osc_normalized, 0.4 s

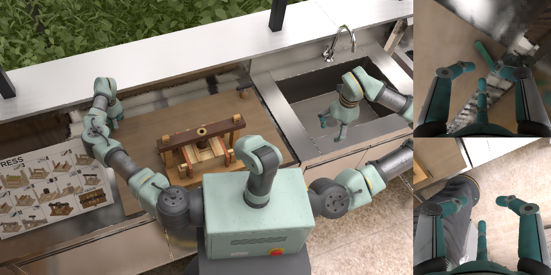R 331 -336 308, 0 0 -100, -57 -82 0, 59, tips 0 -38 146, 32 18 146, -33 19 146. L 612 484 65, 9 6 -99, 23 97 8, 31, tips 0 24 146, 20 -12 147, -20 -12 147. Base. Camera -394 163 1352, 57 -4 -82, -7 -100 0

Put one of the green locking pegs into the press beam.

[0.000, 0.000, 0.000, 0.000, 0.000, 0.000, 0.17, 0.000, 0.000, 0.000, 0.000, 0.000, 0.000, 0.000, 0.000, 0.000, 0.013, 0.027, -0.023, 0.001, -0.002, 0.011, 0.56, 0.000, 0.000, 0.000, 0.000, 0.000, 0.000, 0.000, 0.000, 0.000, 0.000, 0.000, 0.000]
